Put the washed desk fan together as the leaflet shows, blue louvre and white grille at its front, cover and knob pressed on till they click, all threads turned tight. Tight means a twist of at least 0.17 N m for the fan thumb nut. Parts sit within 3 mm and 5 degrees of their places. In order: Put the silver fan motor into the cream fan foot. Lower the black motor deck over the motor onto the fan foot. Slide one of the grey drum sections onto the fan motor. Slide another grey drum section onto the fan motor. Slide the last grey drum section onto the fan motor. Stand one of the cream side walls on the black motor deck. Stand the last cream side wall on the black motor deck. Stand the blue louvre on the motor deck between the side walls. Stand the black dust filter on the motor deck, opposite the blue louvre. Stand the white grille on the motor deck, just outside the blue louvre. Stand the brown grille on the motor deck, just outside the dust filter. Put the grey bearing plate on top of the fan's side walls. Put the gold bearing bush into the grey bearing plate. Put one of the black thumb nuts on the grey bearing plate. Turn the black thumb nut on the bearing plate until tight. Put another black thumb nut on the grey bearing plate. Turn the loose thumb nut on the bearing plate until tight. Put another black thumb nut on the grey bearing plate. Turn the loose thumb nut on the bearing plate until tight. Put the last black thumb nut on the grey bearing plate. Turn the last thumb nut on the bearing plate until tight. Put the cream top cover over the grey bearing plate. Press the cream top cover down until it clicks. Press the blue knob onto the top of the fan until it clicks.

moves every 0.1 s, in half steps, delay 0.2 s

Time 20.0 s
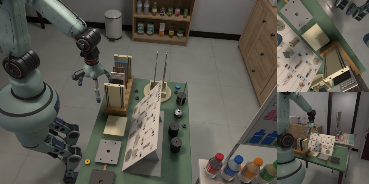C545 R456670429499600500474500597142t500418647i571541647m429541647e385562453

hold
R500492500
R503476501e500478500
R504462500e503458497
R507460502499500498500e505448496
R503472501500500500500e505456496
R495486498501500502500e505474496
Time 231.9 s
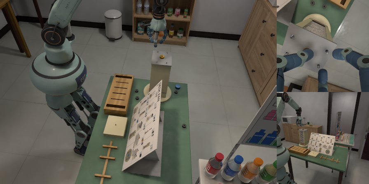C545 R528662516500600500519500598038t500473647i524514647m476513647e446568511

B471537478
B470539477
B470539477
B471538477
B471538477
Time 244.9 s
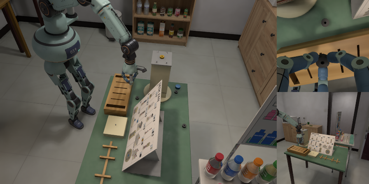C545 R490719497500600500434500425018t500483646i514508645m485509646e433602538

R473448491499418502500
R478450491499418502500
R479452492501418503500
R482456495501418503500
R484458496500418500500
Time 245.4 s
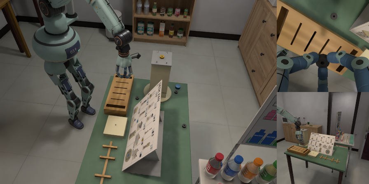C545 R483705494501600500506499400018t500484646i514508645m485509646e426591539

R486462497500418500500m512492493
R487464498499420502500
R487468498499420502500
R489472499500420500500
R490476502500418500500
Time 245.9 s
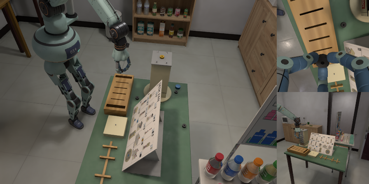C545 R479695493500600500568500427018t500483646i514508645m485509646e422586541

R490476502499418502500
R493478501499418502500
R495480502500418500500
R494482504500418500500
R492482503499420502500
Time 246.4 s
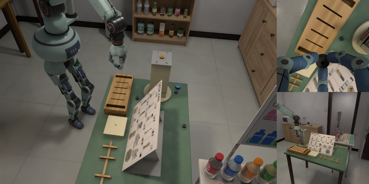C545 R476687493500600500600500504018t500483646i514508645m485509646e418581543

R494480504499420502500
R493480505500420500500
R493478505500418500500
R493474505499418502500
R492470507499420502500
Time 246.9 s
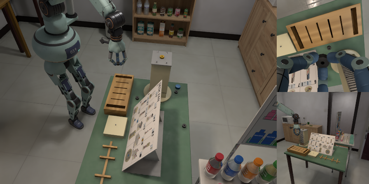C545 R474683494500600500575500566018t500483646i514508645m485509646e416578544

R491466509500420500500
R490460511500418500500
R490458511500418500500
R490456511500418500500
R490458511499422502500
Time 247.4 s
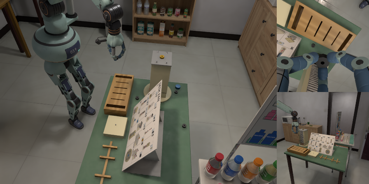C545 R472674496500600500507500600018t500483646i514508645m485509646e412573548

R493464510499436502500
R494472508500454500500
R498486504500476500500
R500496500t500506497i494497497m510492494
Rt500505498i496498498m508493495
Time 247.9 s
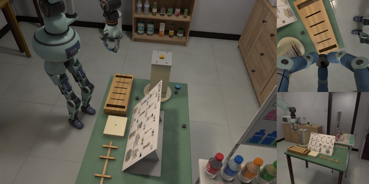C545 R470663499500600500444500583018t500483646i514508645m485509646e408568552

hold
hold
B501501499
B502503498
B504506496
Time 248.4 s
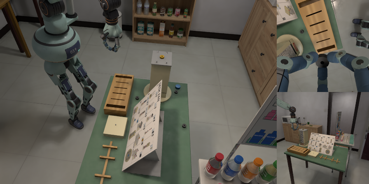C545 R470663499500600500443500582018t500483646i515508645m485508646e408569552

B505509494
B506512492
B508514490
B509517488
B511519487
